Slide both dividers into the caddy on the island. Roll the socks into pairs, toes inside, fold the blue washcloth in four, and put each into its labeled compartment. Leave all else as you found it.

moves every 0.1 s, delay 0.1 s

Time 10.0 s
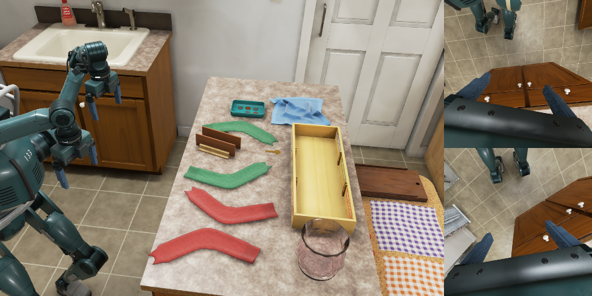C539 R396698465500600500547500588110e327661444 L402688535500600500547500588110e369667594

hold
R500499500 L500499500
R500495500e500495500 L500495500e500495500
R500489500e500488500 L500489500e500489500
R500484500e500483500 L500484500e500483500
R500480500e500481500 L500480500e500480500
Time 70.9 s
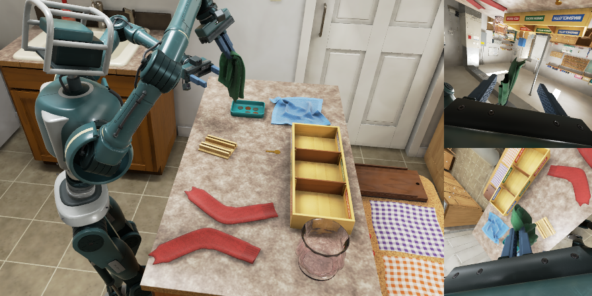C539 R510632528550587494434533432007e464612465 L496664550568500426574500568085e399651633

R493499497 L513500482500502500500
L519501474500503500500
R499500499 L522501470500503500500e534501484
L524500468500503500500
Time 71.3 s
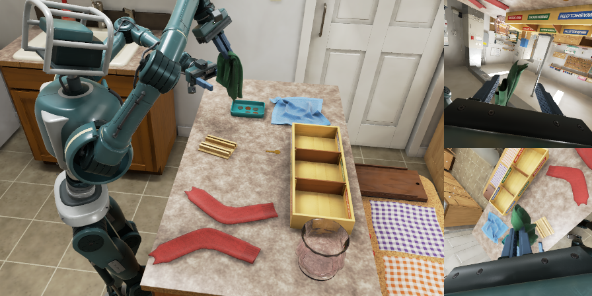C539 R508632527550586494434533432007e464612464 L502665542565500424576500565075e406652630

L523499469500503500500
L519500474500503500500
L514499480
L508500490500501500500
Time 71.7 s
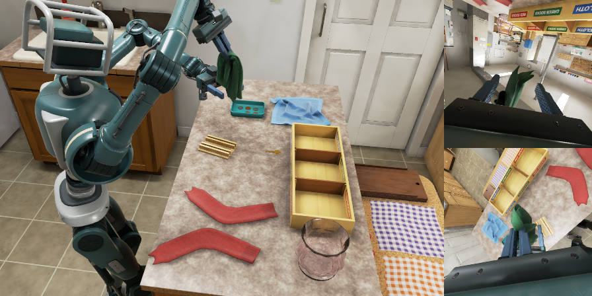C539 R508632527550587494434533432007e464612464 L511665530562500421579500562075e420651622

L503500497
hold
L500499501500500500460
L500500501500500500460
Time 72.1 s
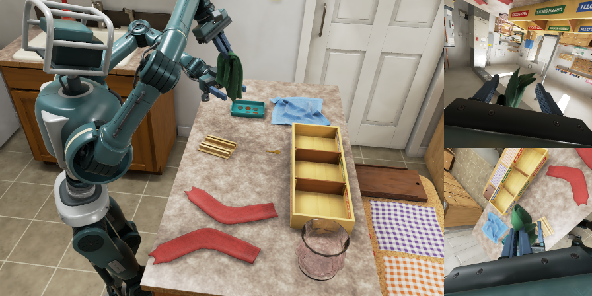C539 R508632528550586494434533432007e464612464 L513665528561501421579500561075e423651619

L500500500500500500460
L500500500500500500460
L500500500500500500460
L500500500500500500460
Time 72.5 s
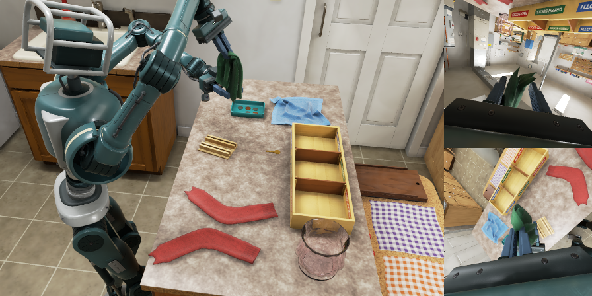C539 R508632528550587494434533432007e464612464 L513664528561500421579500561042e423651619

L500500500500500500462
hold
hold
hold
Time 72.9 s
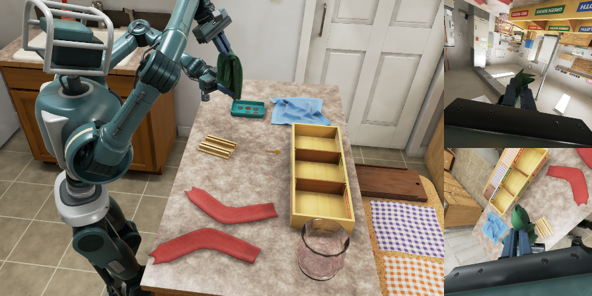C539 R508632528550587494434533432007e464612464 L513664528561500421579500561006e423651619

hold
hold
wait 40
R498500498501499500500 L500500500496500505500
R496500496501499501500 L500500500490499512500
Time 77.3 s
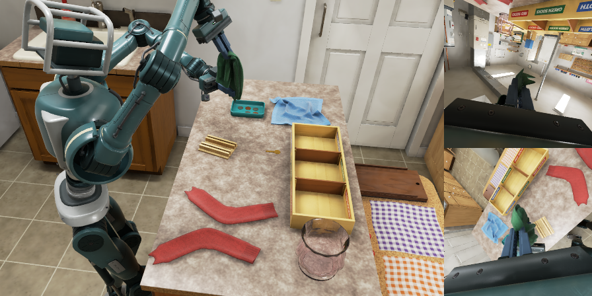C539 R508632528550587494434533432007e464612464 L513664528561500421579501561004e423651619

R493501493502500501500 L500501500484498522500
R491504492502500501500 L500501500478497530500
R489506490502500502500e498498484 L500500500474496534500
R489509490502500502500 L500501500472495537500
